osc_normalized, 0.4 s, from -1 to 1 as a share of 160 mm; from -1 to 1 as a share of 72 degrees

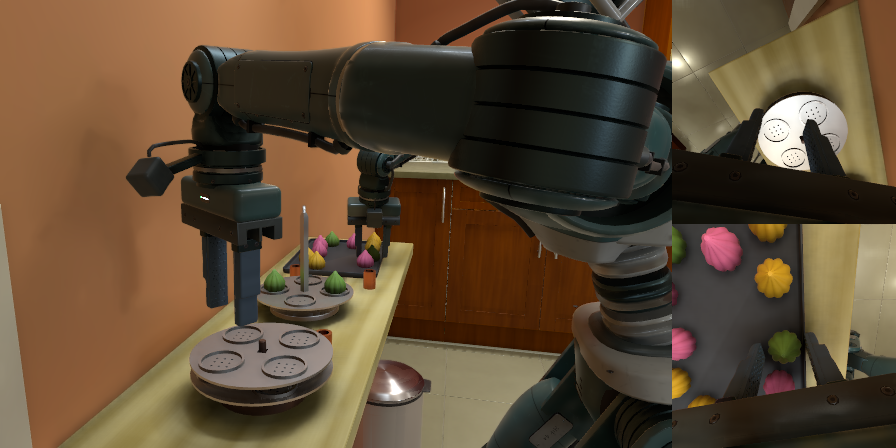R 388 -299 886, 5 -21 -98, -97 -24 0, 46. L 408 358 1004, 2 0 -100, 82 -57 2, 46. Base. Camera 188 800 1188, 24 -95 -21, -97 -25 1

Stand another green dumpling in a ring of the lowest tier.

[0.001, -0.001, -0.002, 0.000, 0.000, 0.000, 0.38, 0.000, 0.000, 0.000, 0.000, 0.000, 0.000, 0.16, 0.000, 0.000, 0.000]
